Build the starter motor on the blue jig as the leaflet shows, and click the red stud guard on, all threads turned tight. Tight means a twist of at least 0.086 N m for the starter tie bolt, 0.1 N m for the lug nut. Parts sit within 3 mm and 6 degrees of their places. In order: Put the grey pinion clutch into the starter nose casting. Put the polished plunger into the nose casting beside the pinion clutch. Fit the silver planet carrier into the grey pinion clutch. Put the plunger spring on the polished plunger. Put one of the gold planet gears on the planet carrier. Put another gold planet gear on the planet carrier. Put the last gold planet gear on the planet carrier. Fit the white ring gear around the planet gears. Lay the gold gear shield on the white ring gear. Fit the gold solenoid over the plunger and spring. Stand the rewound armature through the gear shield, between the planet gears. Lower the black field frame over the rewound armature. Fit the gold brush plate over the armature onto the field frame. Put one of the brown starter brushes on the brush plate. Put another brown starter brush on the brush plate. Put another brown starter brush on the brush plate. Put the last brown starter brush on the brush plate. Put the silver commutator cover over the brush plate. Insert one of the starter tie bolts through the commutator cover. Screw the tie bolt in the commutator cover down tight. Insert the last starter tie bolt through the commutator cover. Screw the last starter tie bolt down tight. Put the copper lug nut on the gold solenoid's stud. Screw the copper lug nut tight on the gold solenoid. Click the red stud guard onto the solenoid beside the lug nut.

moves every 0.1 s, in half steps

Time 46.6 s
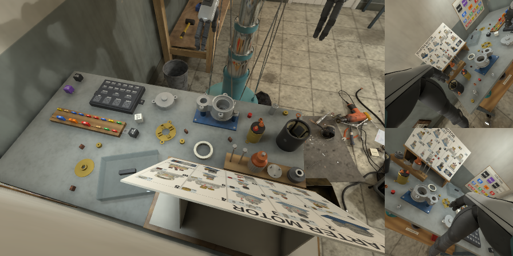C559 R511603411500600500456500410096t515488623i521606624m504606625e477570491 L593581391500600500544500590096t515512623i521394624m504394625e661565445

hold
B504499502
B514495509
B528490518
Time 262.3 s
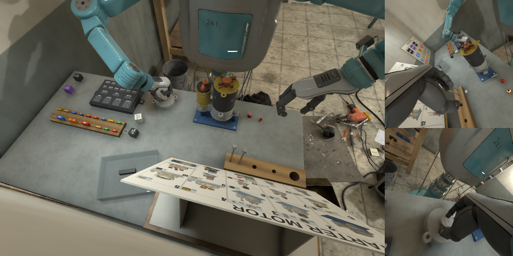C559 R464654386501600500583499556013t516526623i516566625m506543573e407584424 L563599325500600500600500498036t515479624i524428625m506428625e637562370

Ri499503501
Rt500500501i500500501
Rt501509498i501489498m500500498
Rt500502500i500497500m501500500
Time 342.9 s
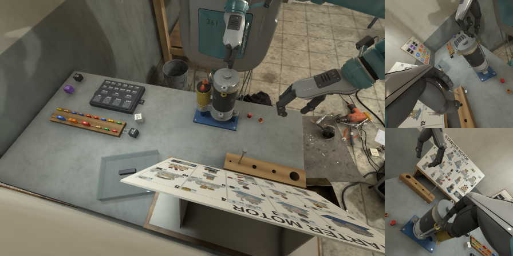C559 R527602375498600494470494405000t512537623i517556625m507545562e466541389 L563600325500600500600500498036t515479624i524428625m506428625e637562371

R498500501500502500500
hold
hold
Rt516533482
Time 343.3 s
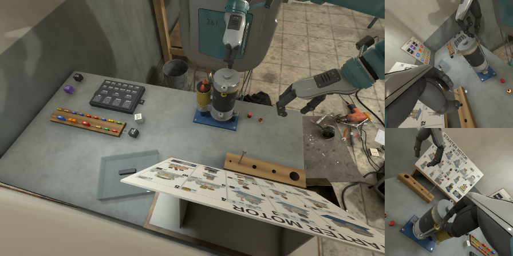C559 R527602375498600494470493405000t512537623i517556625m507545562e466541389 L563599325500600500600500498036t515479624i524428625m506428625e637562371

hold
hold
Rt508518493i502484493
Rt499500500i500499500
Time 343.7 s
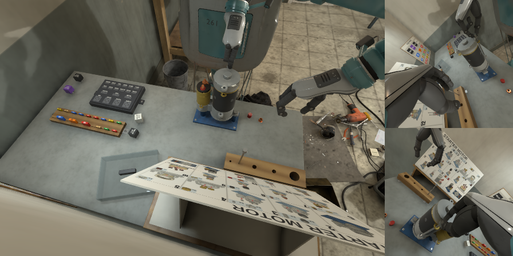C559 R527602375498600494470493405000t513537623i517557625m507545562e466541389 L563599325500600500600500498036t515479624i524428625m506428625e637562371

Rt500499500i500501500
Rt500499500i500501500
Rt501498500i500502500
Rt501498500i500502500
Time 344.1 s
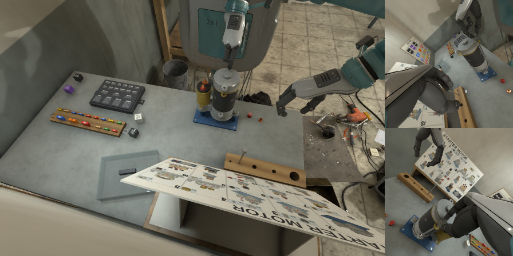C559 R527602375498600494469494405003t512534624i517559625m507545562e466541389 L563599325500600500600500498036t515479624i524428625m506428625e637562371

Rt502494500i499505500m500499504
Rt502496501i498505500m500498507
Ri499503500m500499508
Rt501499501i499501500m500500506
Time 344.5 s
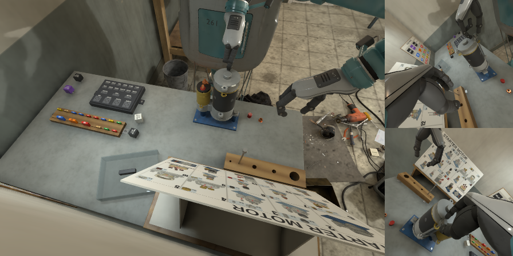C559 R527602375498600494469494405009t514529624i516564625m507543570e466541389 L563599325500600500600500498036t515479624i524428625m506428625e637562371

R502500499504500498500t501500500m499500505
R502498499507500496500m499500502
R502498499508498498500m500500502
Rm500500502
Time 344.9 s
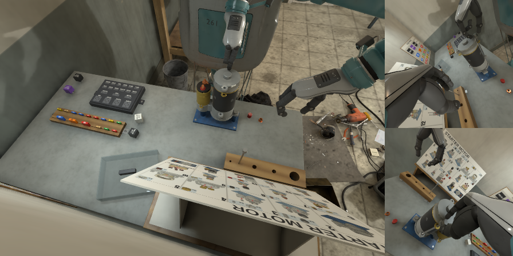C559 R527602375499600498470498405009t515529624i515565625m506543573e465541389 L563599325500600500600500498036t515479624i524428625m506428625e637562371

R500500500502500499500
hold
hold
hold
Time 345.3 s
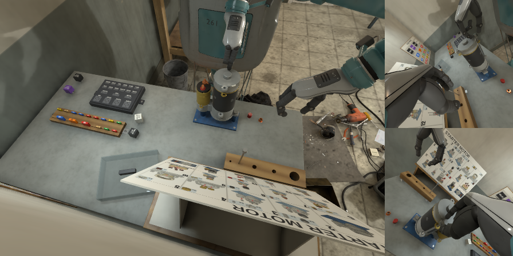C559 R527602375500600499470499405009t515529624i515565625m506543574e464542389 L563599325500600500600500498036t515479624i524428625m506428625e637562371

R500500500500478500500i500499500
R498500501500452500500e453498508
R497500499500426500500
R497500499500408500500
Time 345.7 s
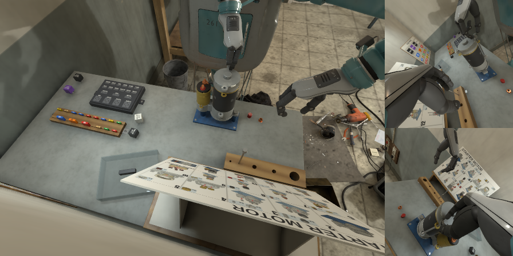C559 R527602375500600499508499400009t515529624i515564625m506543574e456542390 L563599325500600500600500498036t515479624i524428625m506428625e637562371

R500500500500398500500
R500500500500396500500e405538526
R500500500500398500500
R499500498501402497500
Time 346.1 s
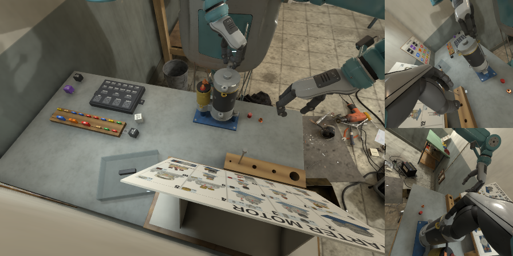C559 R527602375500600499566499425009t515529624i515564625m506543574e437549395 L563599325500600500600500498036t515479624i524428625m506428625e637562370

R499500498501416497500
R499498498499434498500
R500500500500460500500e494514501
R500500500500484500500
